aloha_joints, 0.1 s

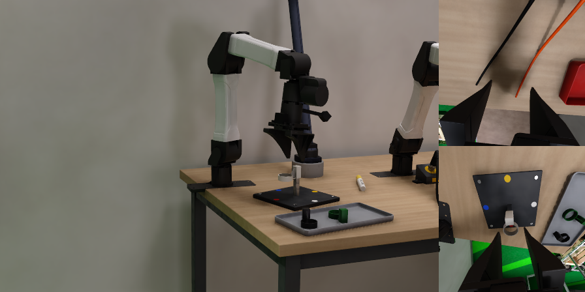R joints 30 -1 103 78 99 90, 280 -153 126, 6 -14 -99, 87 50 -2, 46. L joints 1 27 73 82 89 -1, 397 294 115, -4 -1 -100, 4 100 -2, 75. Camera 2024 -848 509, -95 26 -19, 26 96 0
[0.015, 0.463, 1.283, 1.432, 1.556, -0.026, 1.00, 0.521, -0.015, 1.804, 1.368, 1.721, 1.571, 0.61]

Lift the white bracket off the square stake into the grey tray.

[0.015, 0.463, 1.283, 1.432, 1.556, -0.026, 1.00, 0.552, -0.023, 1.819, 1.376, 1.730, 1.695, 0.61]
